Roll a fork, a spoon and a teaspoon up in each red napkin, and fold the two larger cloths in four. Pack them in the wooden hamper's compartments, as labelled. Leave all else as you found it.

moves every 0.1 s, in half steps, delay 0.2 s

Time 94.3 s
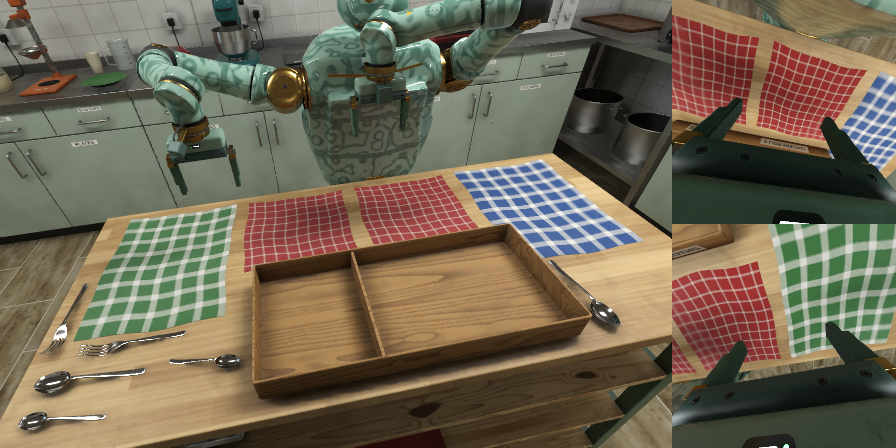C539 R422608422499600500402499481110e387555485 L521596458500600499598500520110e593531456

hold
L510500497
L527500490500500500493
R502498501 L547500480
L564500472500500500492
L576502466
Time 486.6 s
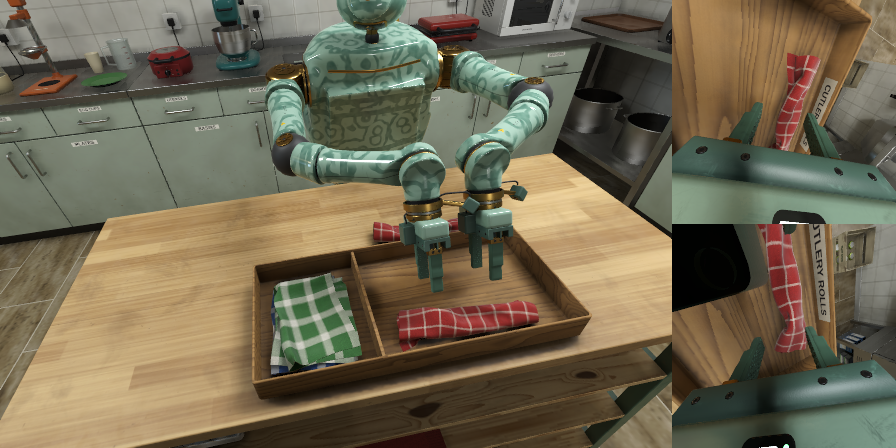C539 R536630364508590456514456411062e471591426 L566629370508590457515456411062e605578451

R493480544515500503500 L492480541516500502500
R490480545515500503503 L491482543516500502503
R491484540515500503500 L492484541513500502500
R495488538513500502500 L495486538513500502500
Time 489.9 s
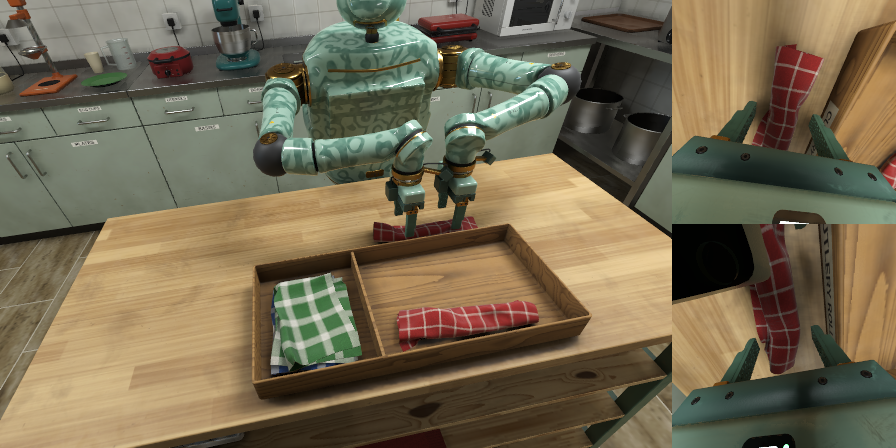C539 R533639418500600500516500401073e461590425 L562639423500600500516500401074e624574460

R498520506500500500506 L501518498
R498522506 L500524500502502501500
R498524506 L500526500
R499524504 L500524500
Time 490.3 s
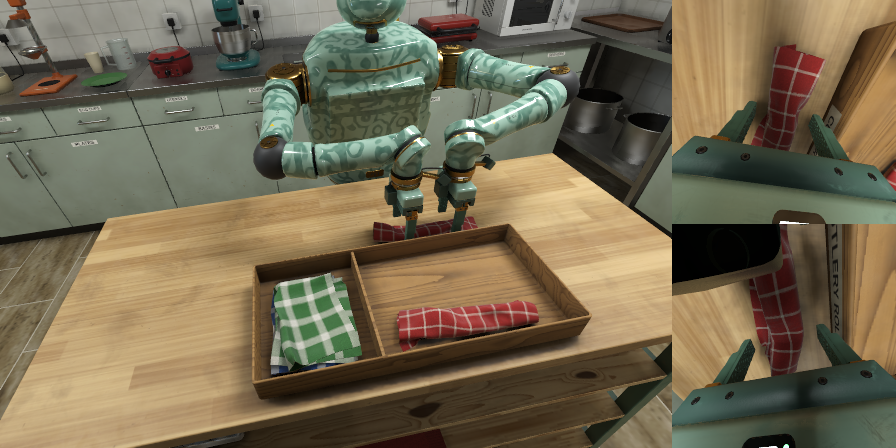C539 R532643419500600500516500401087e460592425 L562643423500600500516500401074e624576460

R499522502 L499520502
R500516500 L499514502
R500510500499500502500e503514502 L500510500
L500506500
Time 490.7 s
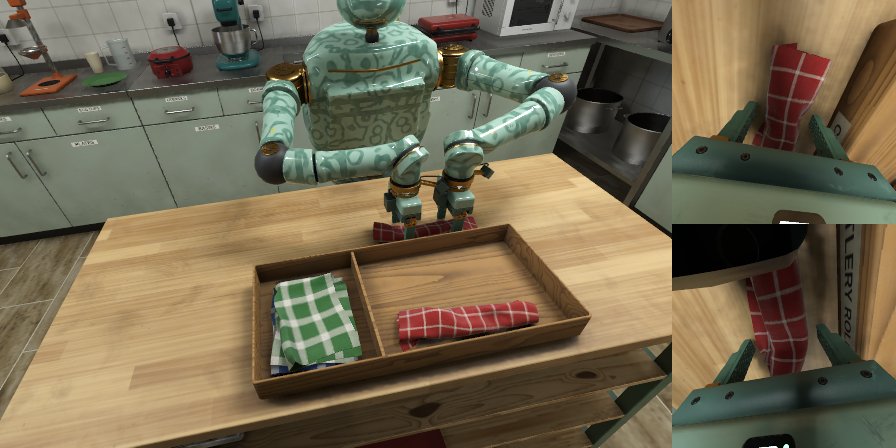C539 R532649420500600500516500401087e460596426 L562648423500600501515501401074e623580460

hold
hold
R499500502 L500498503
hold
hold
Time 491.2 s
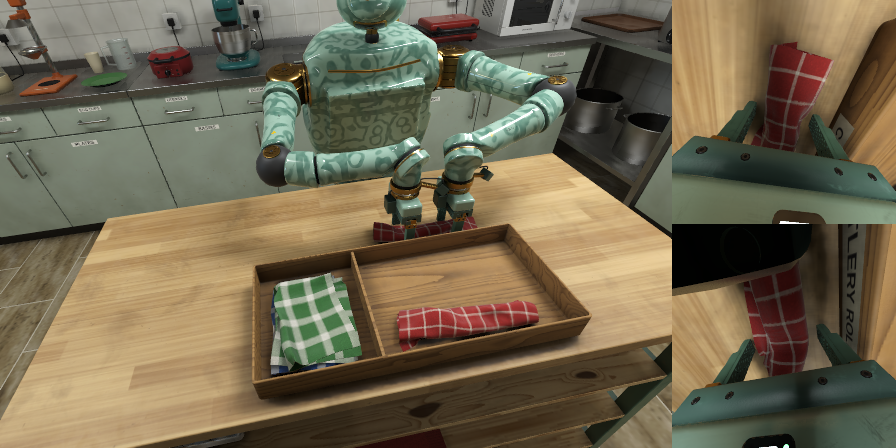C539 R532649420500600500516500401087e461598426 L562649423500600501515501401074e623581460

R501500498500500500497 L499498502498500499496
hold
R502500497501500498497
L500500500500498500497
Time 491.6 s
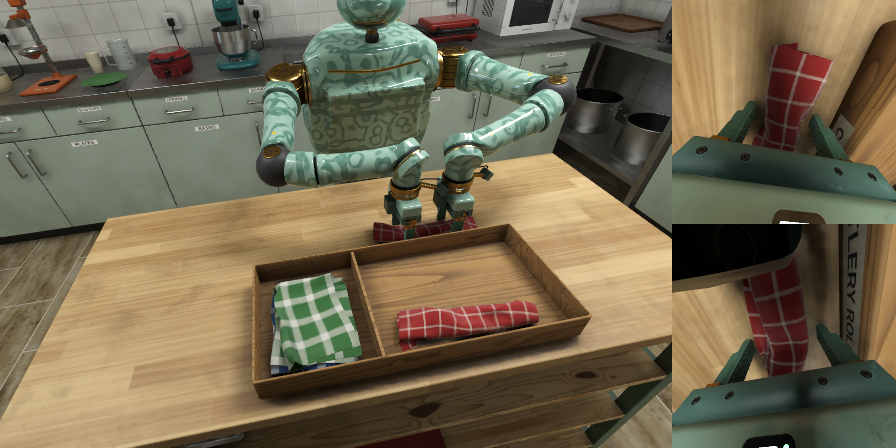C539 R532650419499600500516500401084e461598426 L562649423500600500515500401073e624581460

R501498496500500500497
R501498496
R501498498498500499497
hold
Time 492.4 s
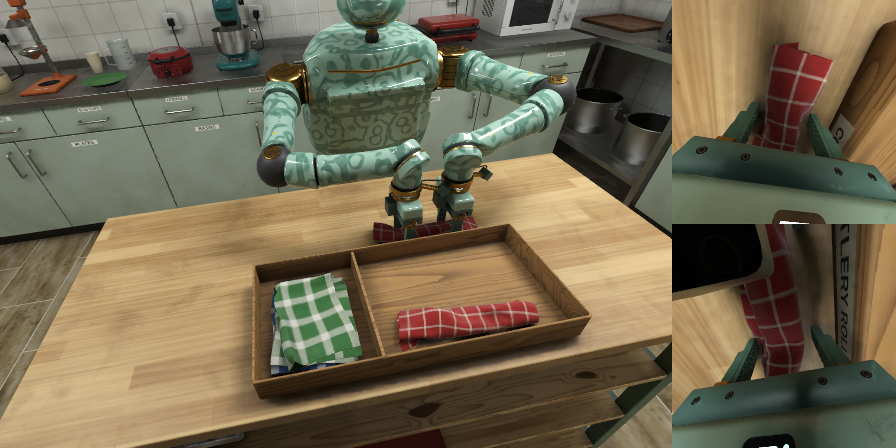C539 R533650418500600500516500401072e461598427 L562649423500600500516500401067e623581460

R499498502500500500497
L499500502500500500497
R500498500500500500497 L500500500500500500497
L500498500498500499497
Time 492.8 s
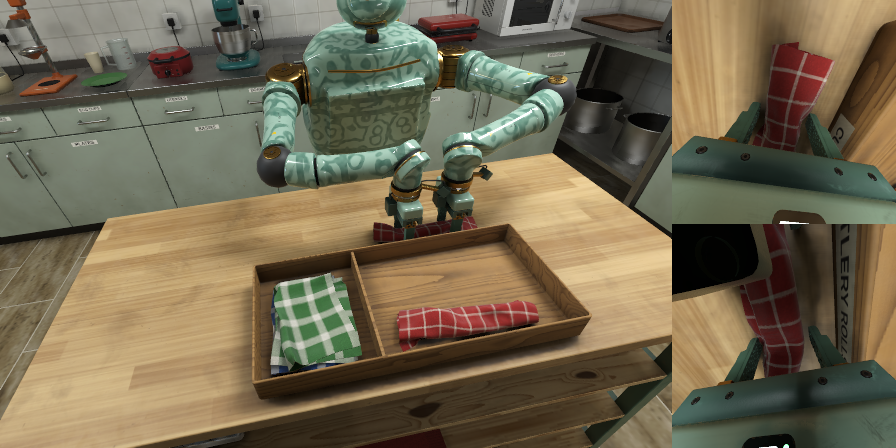C539 R533650418500600500516500401066e461598427 L562649423500600500516500401064e623581460

R500500503500500500497 L499498502498500499497
L499500502500500500500
hold
R500498500
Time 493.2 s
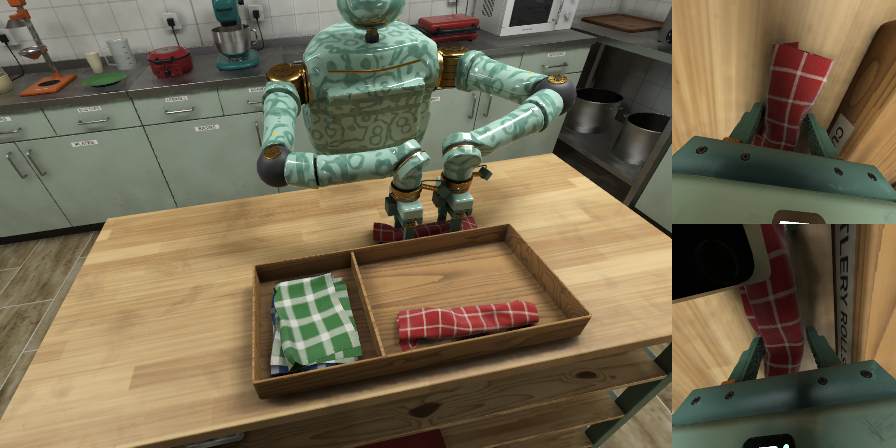C539 R533650418500600500516500401060e461598427 L562649423500600499516499401058e623581460

R500498500500500500497 L500498500500500500497
hold
R499498502500500500497 L499498502500500500497
hold
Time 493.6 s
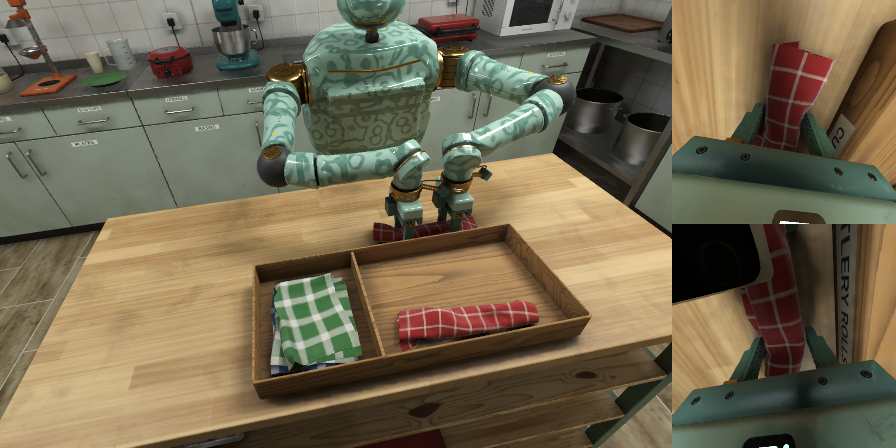C539 R533650418500600500516500401057e461598427 L562649423500600500516500401055e623581460

R500500500500500500497 L502498501500500500497
R500500500
R500498500500500500497
R499498502 L499500502
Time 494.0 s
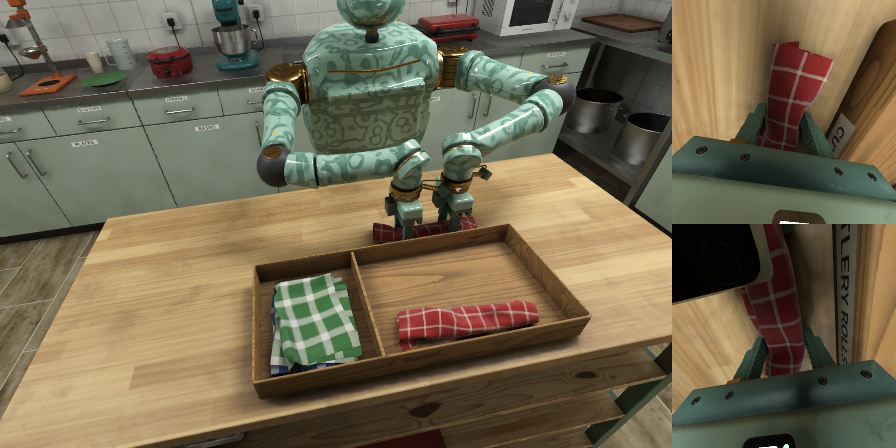C539 R533650418500600501516501401051e461598427 L562649423500600500516500401049e623581460

R499500502498500499497 L499500502500500500497
hold
R500498500500500500497 L499498502500500500497
hold
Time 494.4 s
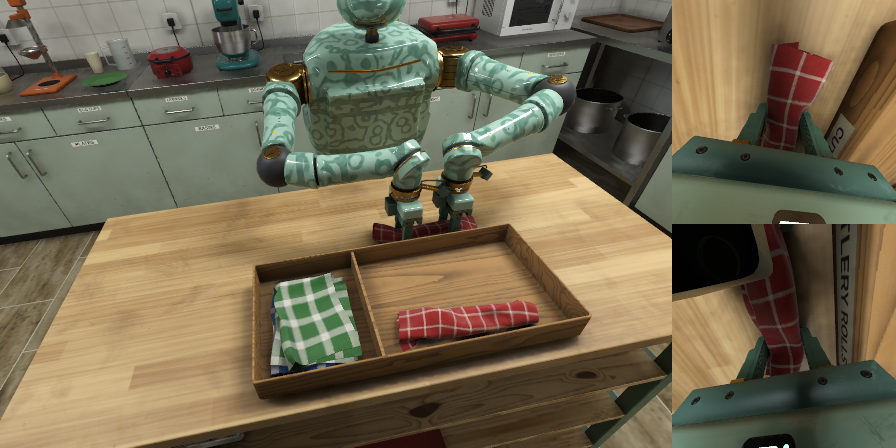C539 R533650418500600500516500401045e461598427 L562649423500600500516500401046e623581460

R500498503500500500497 L500500500500500500497
R500500503
hold
hold
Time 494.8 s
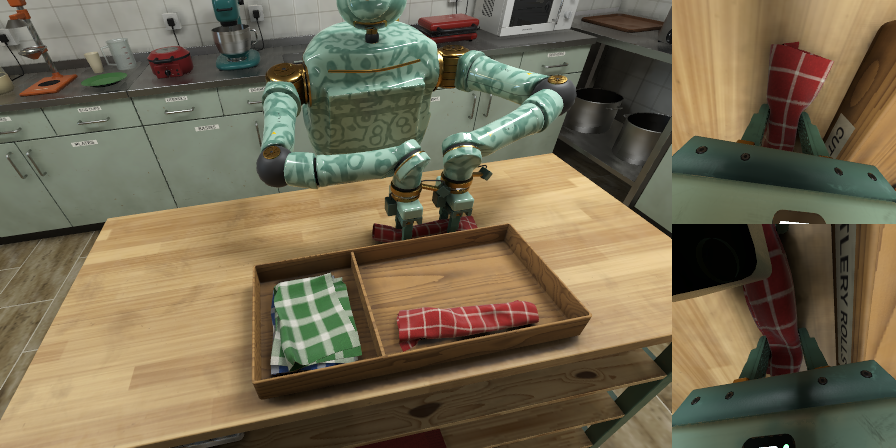C539 R533650418500600500516500401041e461598427 L562649423500600500516500401041e623581460

R500498500500500500497 L499498502500500500497
hold
R500500500500500500497 L500498500500500500497
R499500502
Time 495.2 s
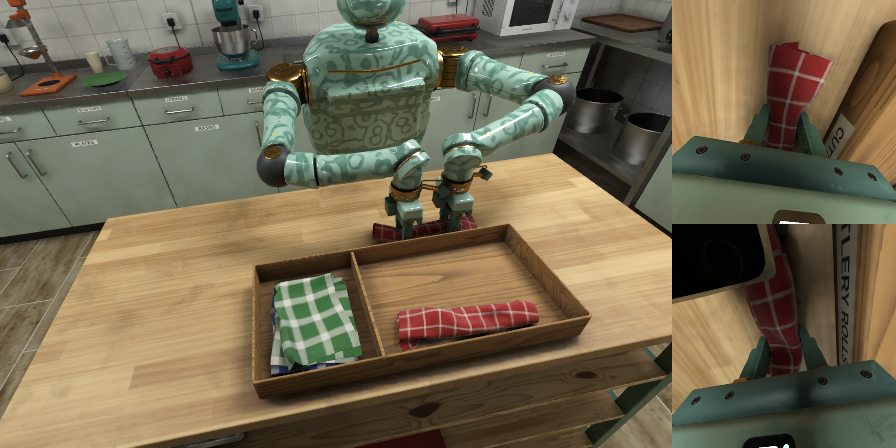C539 R533650418500600501516500401040e461598427 L562649423500600500516500401038e623581460

R499498502500500500497 L500498503500500500497
L500500503
hold
hold
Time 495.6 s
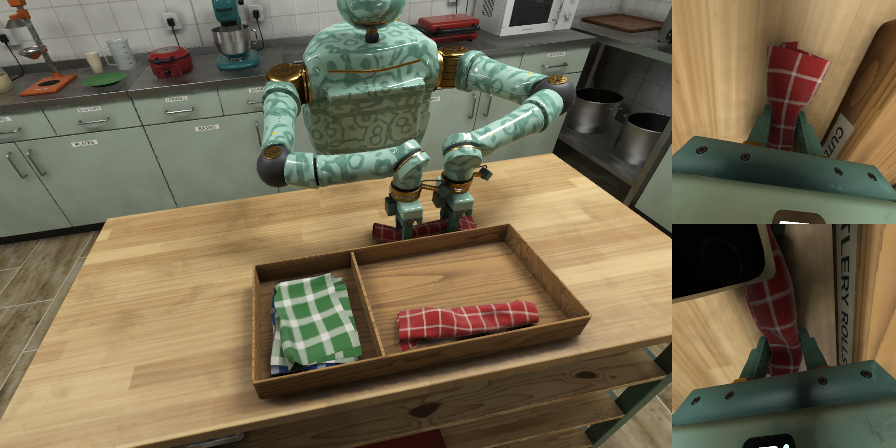C539 R533650418500600501516501401040e461598427 L562649423500600500516500401032e623581460

L500498500498500499497
hold
L499498502500500500497
hold
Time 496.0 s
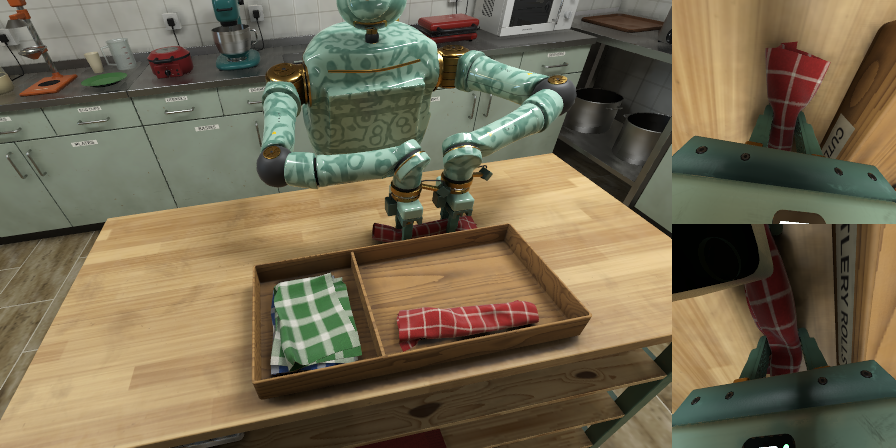C539 R533650418500600501516501401040e461598427 L562649423500600500516500401029e623581460

hold
hold
L499500502500500500497
hold
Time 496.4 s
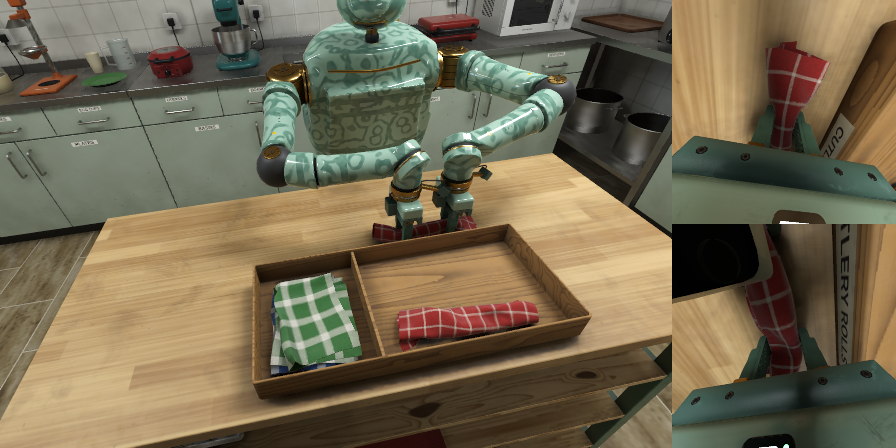C539 R533650418500600501516501401040e461598427 L562649423500600500516500401026e623581460

R500500500500500500497 L500500500500500500497
hold
L500498503500500500497
hold
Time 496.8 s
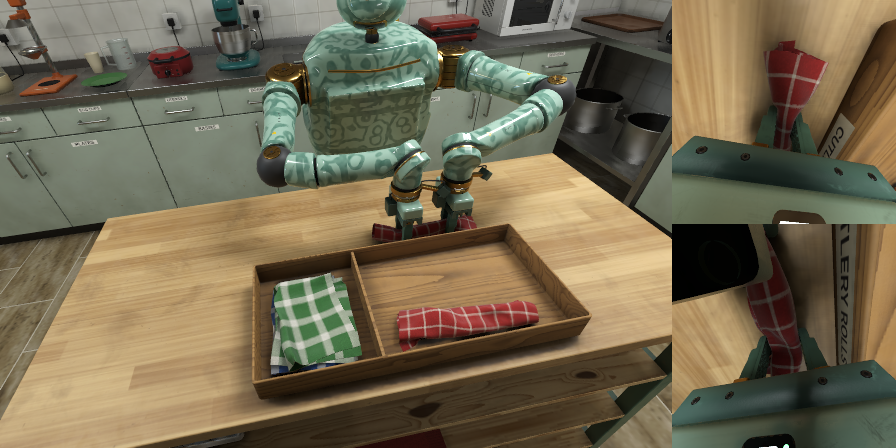C539 R533650418500600501516501401040e461598427 L562649423500600500516500401020e623581460

hold
L500500500500500500497
R499498502498500499497
L500500500500500500497
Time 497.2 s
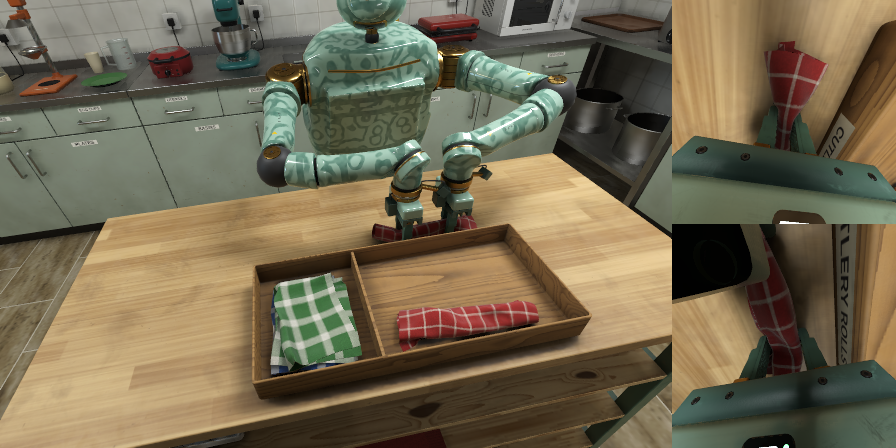C539 R533650418500600501516501401040e461598427 L562649423500600500516500401016e623581460

hold
L500500500500500500497
hold
L500500503500500500497
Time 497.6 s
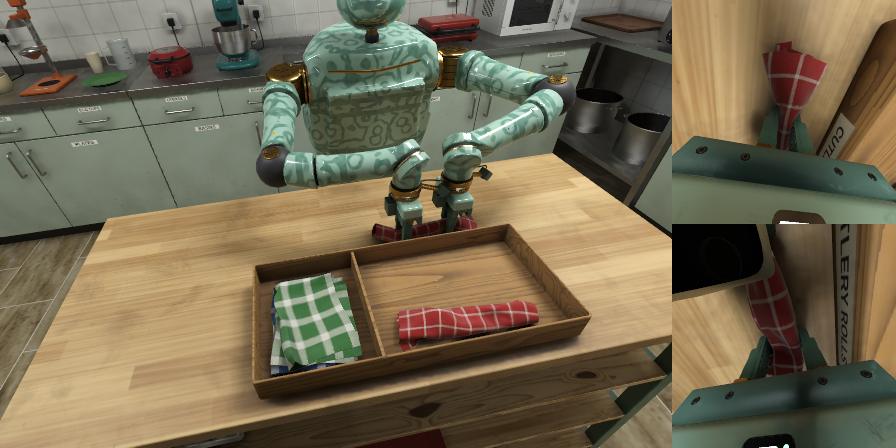C539 R533650418501600500516500401040e460598427 L562649423500600500516500401015e623581460

hold
L500500500
hold
hold
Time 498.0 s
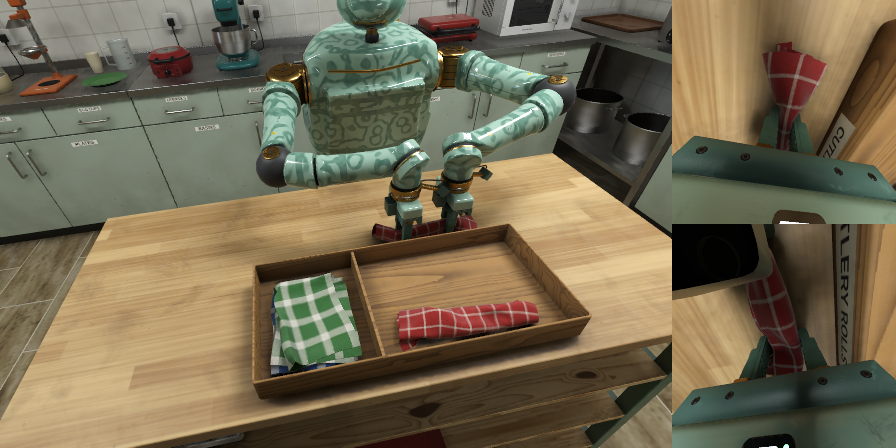C539 R533650418501600500516500401040e460598427 L562649423500600500516500401015e623581460

hold
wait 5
R500492500 L502492501
R499484502500500503500 L502484501
R499474502500500503497 L500474500498498499497
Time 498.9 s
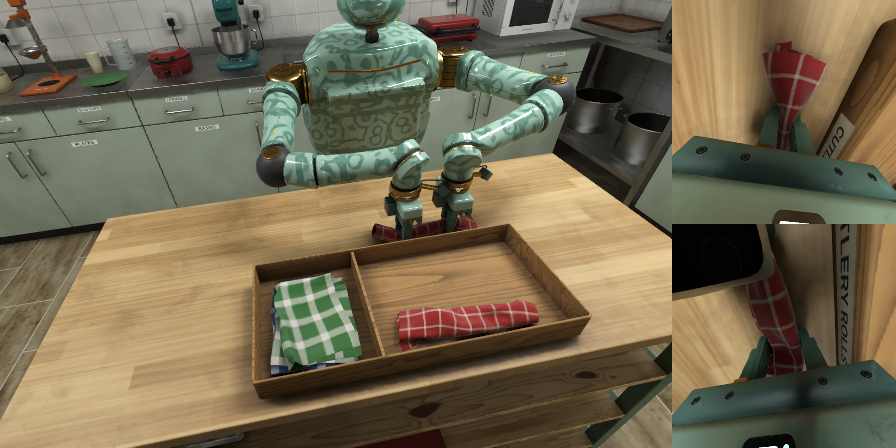C539 R533650418501600500516500401040e460598427 L562649423500600500516500401015e623581460

R500466503500500500497 L499466502498498499497
R499458502500500500497 L499458502500500500497
R499456502499500502497 L500454503
R500460500499502502497 L500458500500500500497
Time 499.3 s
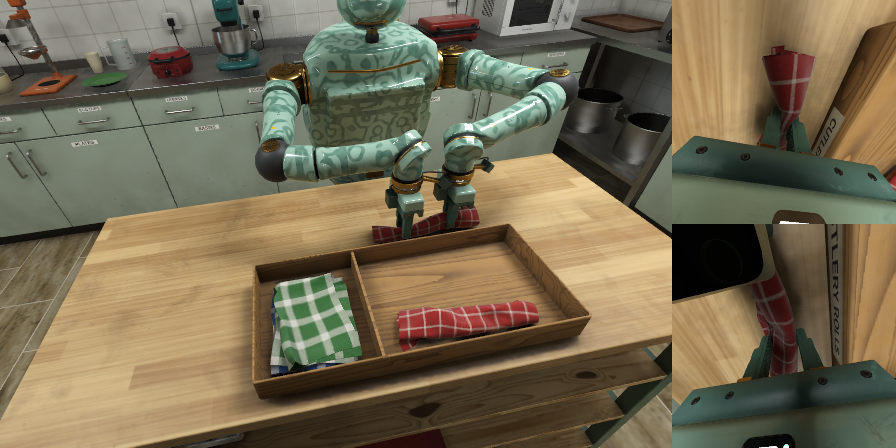C539 R533643418500600500516500401033e461594426 L562643423500600500517500401009e624577460

R500476500500500500497 L500476500
R499492502500500500497
R499500502500500500497
R500500500500500500497
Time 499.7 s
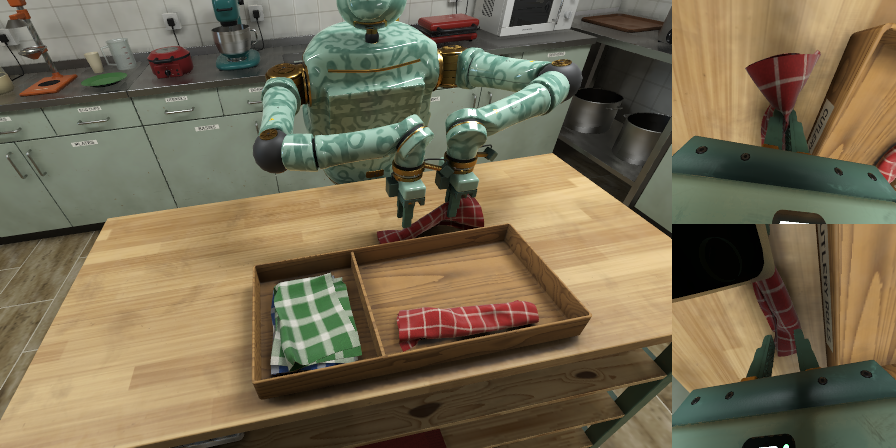C539 R533637418500600500516500401027e461588425 L562636423500600500516500401006e624572460

R500498500500500500497
R499498502500500500497
R499500502500500500497
R500498500500500500497
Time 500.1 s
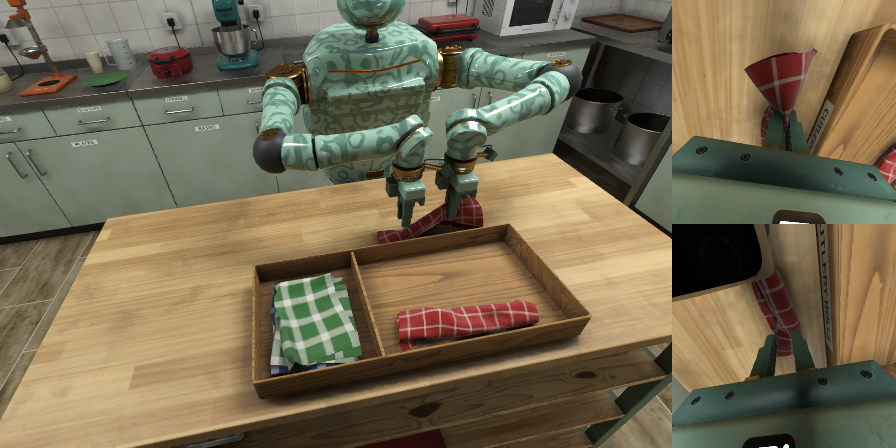C539 R533637418499600500516500401021e461588425 L562636423500600500516500401006e624572460

R500498500500500500497
R500498503500500500497
R500500503500500500497
R499500502500500500497
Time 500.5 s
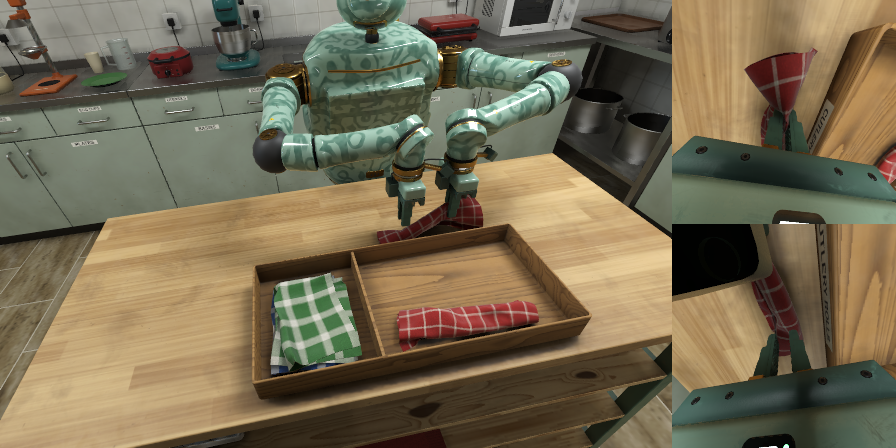C539 R533637418499600500516500401015e461588425 L562636423500600500516500401006e624572460

R500498500500500500497
R500498500500500500497
hold
R499500502500500500497
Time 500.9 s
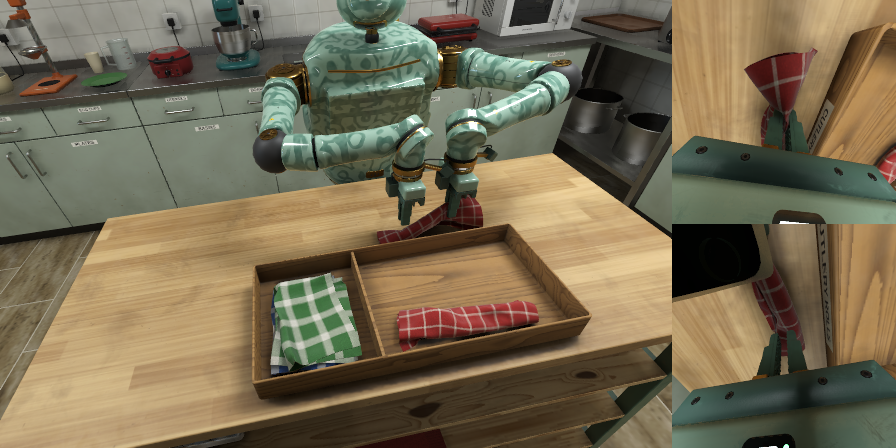C539 R533637418499600500516500401007e461588425 L562636423500600500516500401006e624572460

hold
R499498502500500500526
R502498501500500497500 L499500502
R505500504501500496538 L499506502
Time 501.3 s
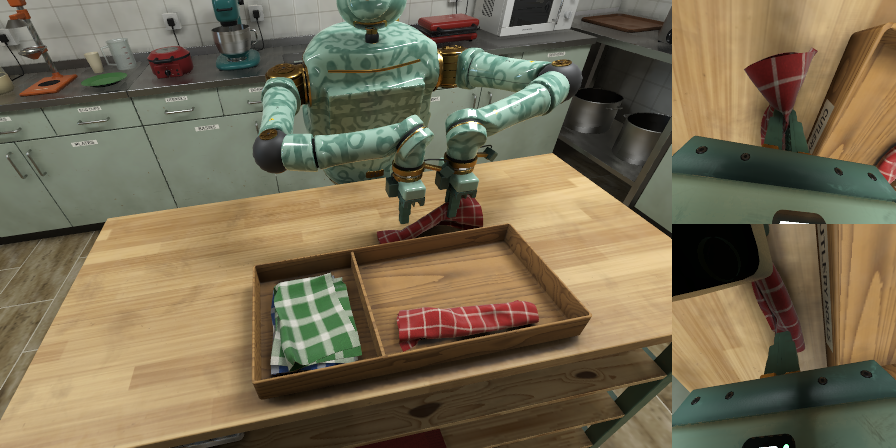C539 R533637418499600500516500401000e461588425 L562636423500600500516500401006e624572460

R509502504500500493500 L499512502
R512502504500500490514 L500516500
R514502505502500487500 L500520500
R515502506503500485515 L499522502
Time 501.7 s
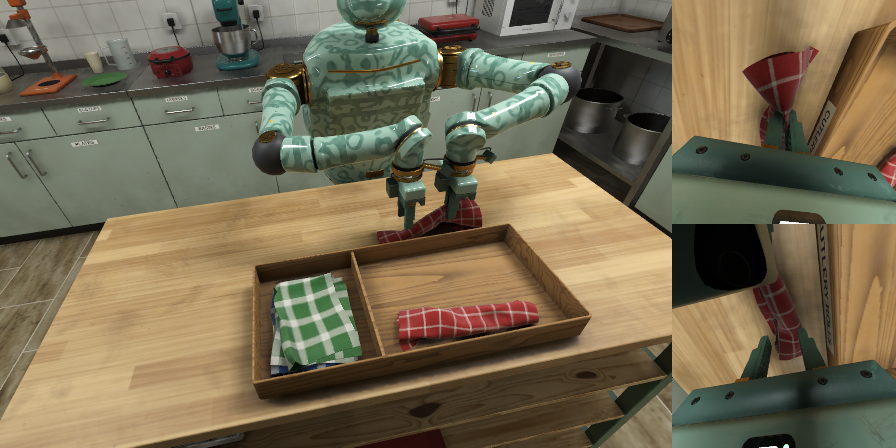C539 R534637418504600500516500401051e461589425 L562638423500600500516500401006e624573460

R515502506503500485500 L499522502
R515502506502500487512 L500524503
R516502504502500487500 L499522502
R514502505502500487506 L500520500
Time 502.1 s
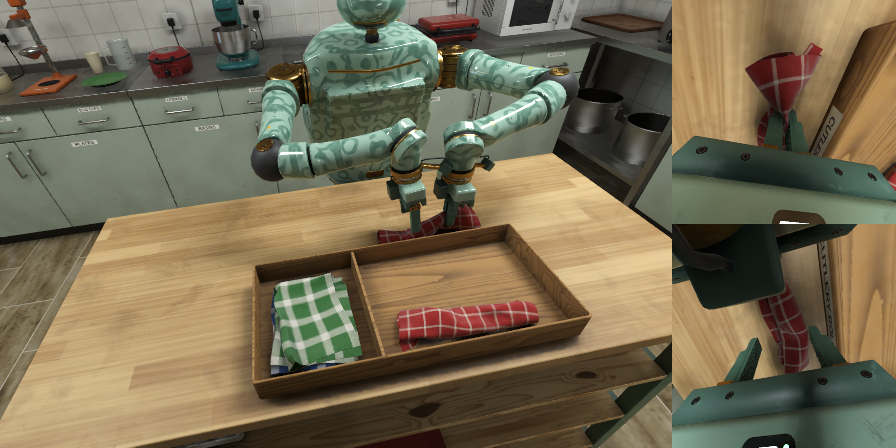C539 R537638419514599503516500401078e459594426 L562644423500600500516500401006e623577460

R511500505503500490500 L500516500
R508502506502500494500 L499512502
R506500502501500496500 L500510503
L500508503502502501500
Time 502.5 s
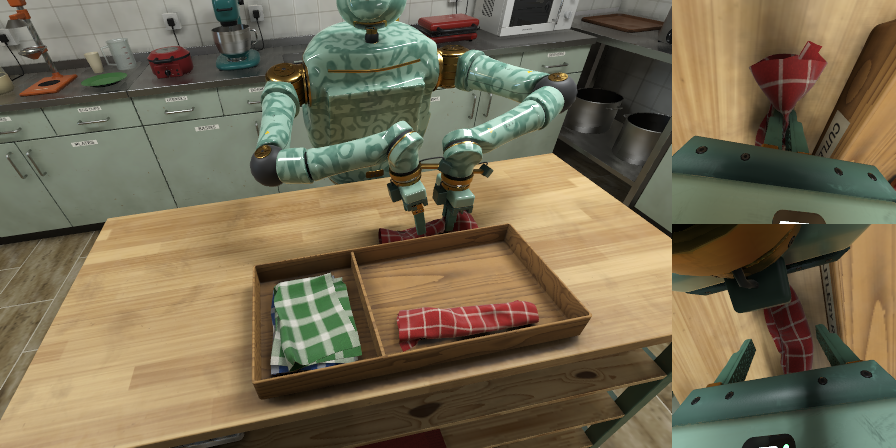C539 R540638420522597504516501401085e457598426 L562647423500600500516499401006e623579460

hold
hold
L500508503501500498509
L499506504501500498524
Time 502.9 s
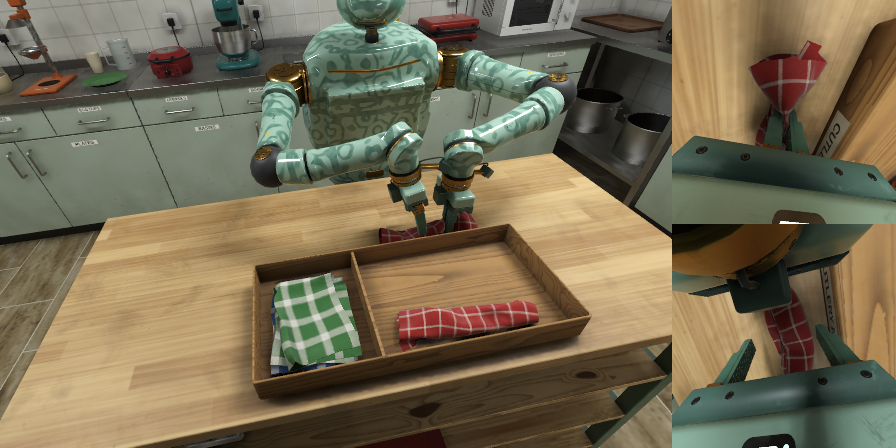C539 R541638420524597505516501401085e457598427 L562647422500600500516500401006e624580460

hold
L500496503500500500515
hold
L500496500
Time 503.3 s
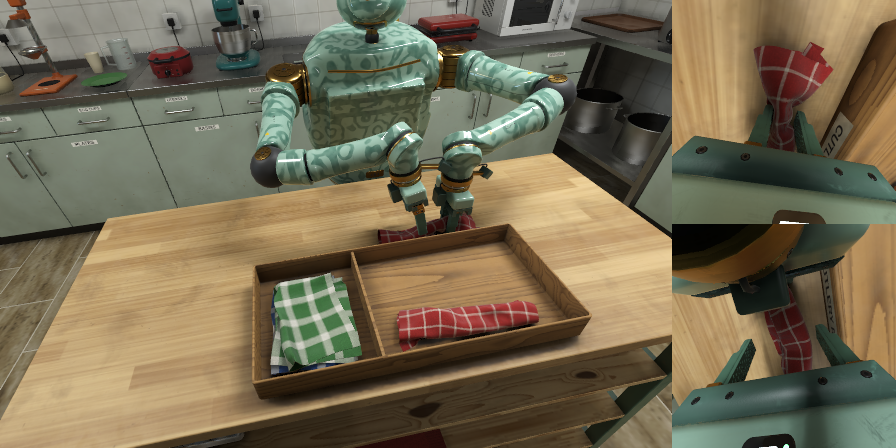C539 R541638420524597505516501401085e457598427 L562648423500600500516500401044e623580460

hold
L499498502
hold
hold
R503500500500500500497 L502492501499500502505
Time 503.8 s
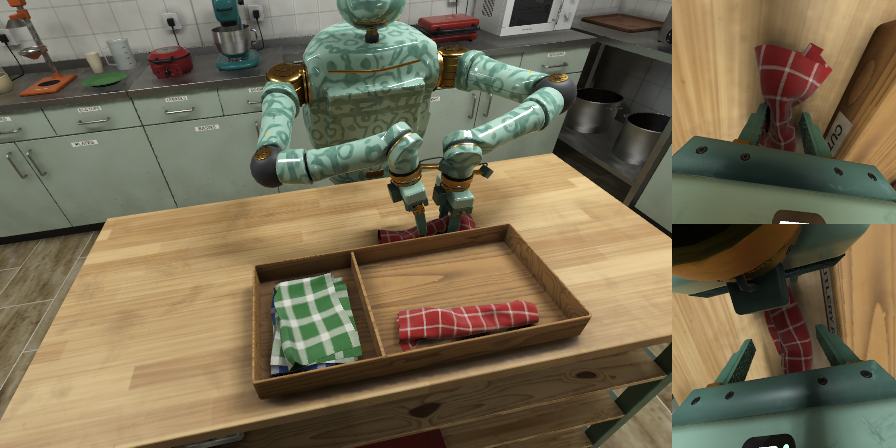C539 R541638420524597505516501401085e457598427 L562648423500600500516500401045e623580460

R506500499 L504484501499500504515
R511500498500500500497 L506476502499500509500
R514500498 L509474501497498510507
R517502497499500502497 L512476501496498512500
R517504497498500503500 L513478502497500515503
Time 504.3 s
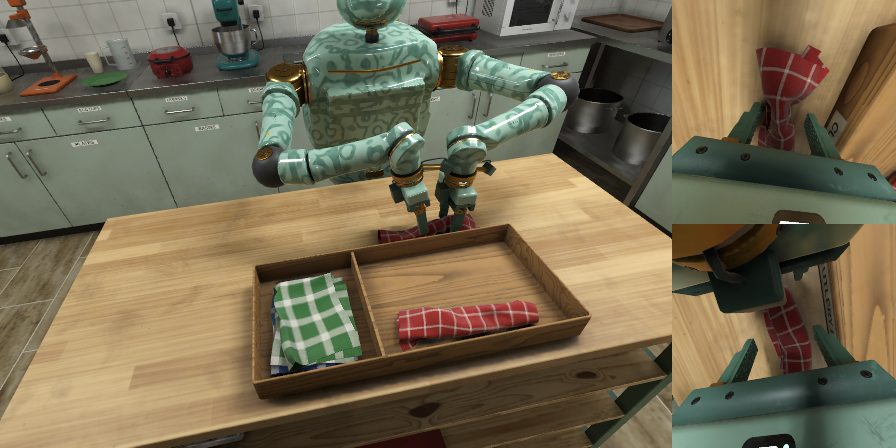C539 R542639420524597505516501401079e459598427 L563645423497600500516500401060e626579461

R518504498498500506497 L515484503498500513500
R517502500 L516488504499500512500
R513502499499500504497 L512494504499500509500
R509502501 L508496503498500506500
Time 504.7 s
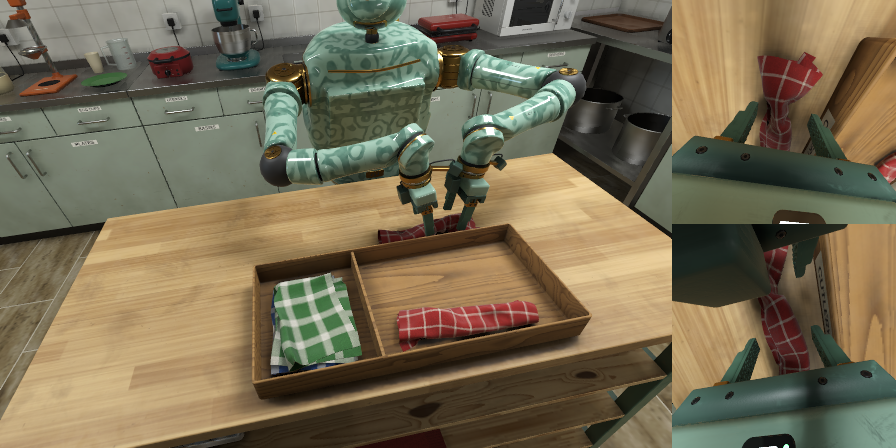C539 R546640419521598504516500401073e464598426 L566640423487599497516499401070e632579467

R504500501 L506498502499500504500
hold
hold
hold
